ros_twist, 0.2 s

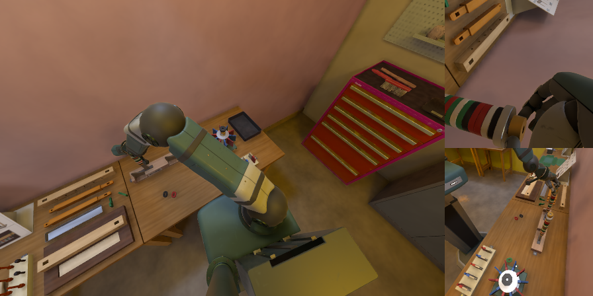R 585 472 298, 74 -2 -67, 3 100 0, 13, tips 17 26 107, 17 65 108, 6 43 74. Base. Camera 5 150 978, 51 -18 -84, -33 -94 0

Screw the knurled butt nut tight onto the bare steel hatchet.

twist: {linear: {x: 0.002, y: 0.001, z: -0.002}, angular: {x: 0.02, y: 0.20, z: -0.10}}
gripper: {position: 0.012}
thumb: {thumb_x: 0.000, thumb_y: 0.005, thumb_z: -0.006}
index: {index_x: 0.004, index_y: -0.003, index_z: -0.007}
middle: {middle_x: 0.001, middle_y: -0.001, middle_z: -0.007}
cmd_vel: {linear: {x: 0.000, y: 0.000}, angular: {z: 0.00}}
